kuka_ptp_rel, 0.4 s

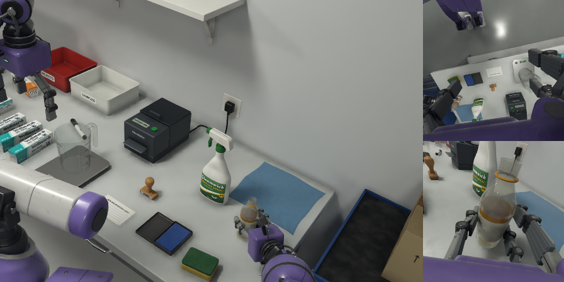R joints 102 79 -104 85 39 29 -130, 745 -196 65, 59 75 -31, 79 -62 0, 53. L joints 39 141 30 99 -30 110 -138, 344 229 476, 0 0 -100, 0 100 0, 128. Torso joints 420. Camera -159 -561 1071, 69 41 -60, 57 -81 11

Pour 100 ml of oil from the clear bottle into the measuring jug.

R: PTP_REL {A1 0.82, A2 0.55, A3 -0.21, A4 0.63, A5 -0.56, A6 -0.34, A7 0.84}
R: GRIP(43.2)
L: PTP_REL {A1 0.11, A2 -0.06, A3 -0.01, A4 0.06, A5 0.00, A6 0.04, A7 0.06}
